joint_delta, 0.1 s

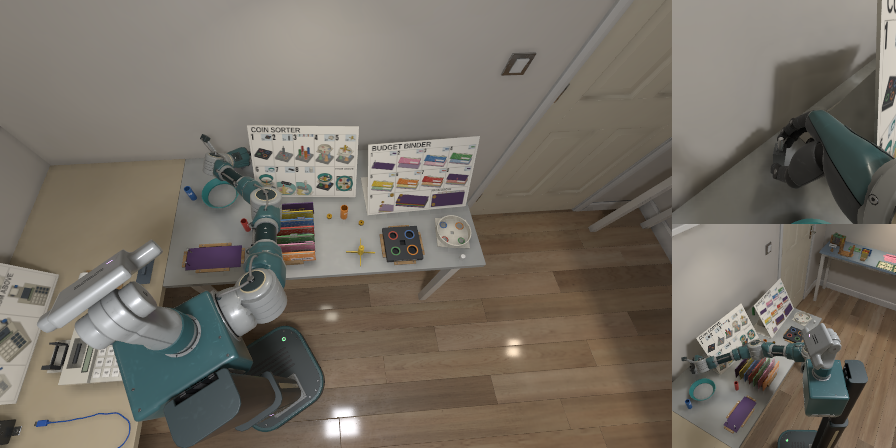R joints 64 26 -71 45 19 -69 133, 771 -331 72, 54 -1 -84, 0 -100 1, 33, tips 15 23 124, 23 71 126, 6 70 125, -10 40 66, -21 39 60. Torso joints 711. Base. Camera -178 -208 1151, 38 -25 -89, -54 -84 1

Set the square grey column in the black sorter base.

R507511476509521517490501t500500500i500501500m500500500r500500500l500500500 B500500500
